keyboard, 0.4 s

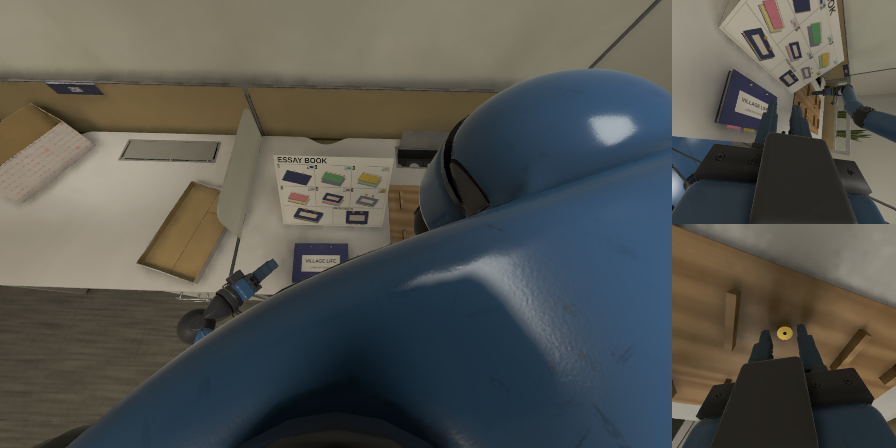R 484 848 494, 0 100 0, 90 0 44, 37. L -194 654 151, 54 44 72, 63 -77 0, 21. Base. Head -34 66. Camera 1635, 0 92 40, 100 0 0

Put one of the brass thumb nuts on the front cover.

R> f12 x2
